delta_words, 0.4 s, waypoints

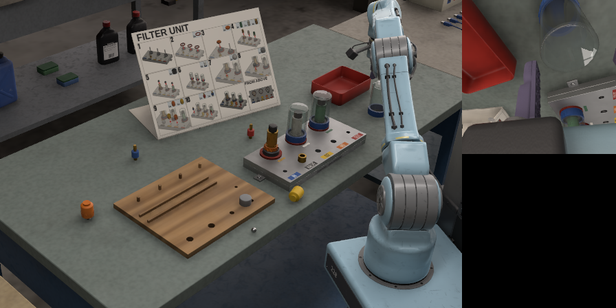R 463 952 1912, 0 100 1, 57 0 -82, 65. Base. Camera 1918, 2 55 84, 100 -4 0

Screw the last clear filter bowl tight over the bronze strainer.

R right 4 down 53 away 1 B500500500
